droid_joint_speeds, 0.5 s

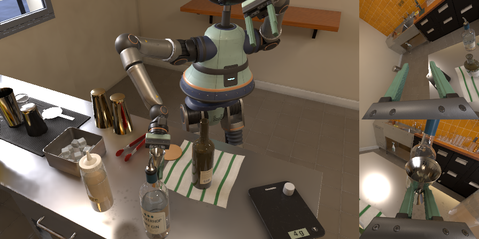R joints -40 125 7 103 5 -37 -59, 592 -488 146, 88 -31 -37, -27 -95 14, 19. L joints 145 -17 -106 37 -72 64 3, 549 -146 531, 84 -27 -47, -52 -65 -56, 52. Torso joints 383. Camera 1181 -593 821, -75 24 -61, 32 95 -2

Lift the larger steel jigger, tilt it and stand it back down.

[0.41, 0.35, -0.18, 0.13, 0.16, 0.33, -0.30, 1.00, 0.00, 0.00, 0.00, -0.01, 0.00, 0.00, 0.00, 0.34, 0.000]
